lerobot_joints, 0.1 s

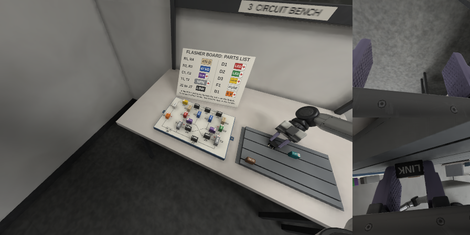R joints 69 101 -96 87 140 -89 -125, 258 -586 24, -11 75 -65, -99 -14 0, 32. L joints 116 62 -100 85 101 -104 64, 526 452 263, 0 0 -100, 64 -77 0, 94. Torso joints 230. Base. Head -25 52. Camera 228 -32 553, 56 -26 -79, -42 -91 0
{"right_j1.pos": 68.8, "right_j2.pos": 100.7, "right_j3.pos": -96.0, "right_j4.pos": 86.8, "right_j5.pos": 140.1, "right_j6.pos": -89.0, "right_j7.pos": -124.9, "right_grip.pos": 34, "left_j1.pos": 116.2, "left_j2.pos": 62.0, "left_j3.pos": -100.3, "left_j4.pos": 85.4, "left_j5.pos": 101.1, "left_j6.pos": -103.7, "left_j7.pos": 63.5, "left_grip.pos": 100, "t1.pos": 230.2, "forward.pos": 0.0, "left.pos": 0.0, "turn_left.pos": 0.0, "pan.pos": -24.9, "tilt.pos": 51.9}

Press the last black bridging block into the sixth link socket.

{"right_j1.pos": 68.8, "right_j2.pos": 100.7, "right_j3.pos": -95.9, "right_j4.pos": 86.9, "right_j5.pos": 140.0, "right_j6.pos": -89.1, "right_j7.pos": -124.8, "right_grip.pos": 1, "left_j1.pos": 116.2, "left_j2.pos": 62.0, "left_j3.pos": -100.3, "left_j4.pos": 85.4, "left_j5.pos": 101.1, "left_j6.pos": -103.7, "left_j7.pos": 63.5, "left_grip.pos": 100, "t1.pos": 230.2, "forward.pos": 0.1, "left.pos": 0.0, "turn_left.pos": 0.0, "pan.pos": -24.9, "tilt.pos": 51.9}
